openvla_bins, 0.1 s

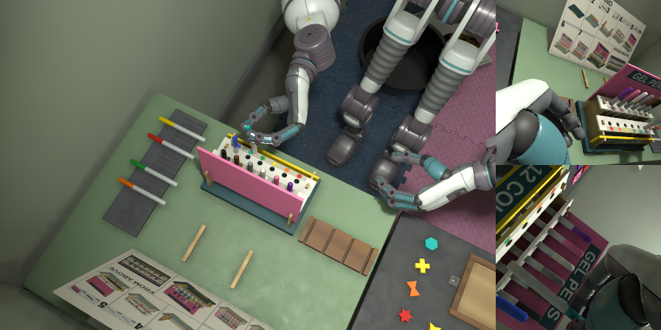R 8 -74 1027, -89 40 -21, 45 83 -32, 5, tips 22 44 153, 31 69 154, 7 70 154. L 318 12 1050, -65 -38 66, 51 -86 0, 40, tips 21 -28 153, 30 -88 155, 6 -88 154. Camera 1147, -1 -37 -93

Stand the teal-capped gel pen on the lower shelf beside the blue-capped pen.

128 129 130 128 128 128 0 128 128 128 128 128 128 128 128 128 128 128 128 128 128 128 86 128 128 128 128 128 128 128 128 128
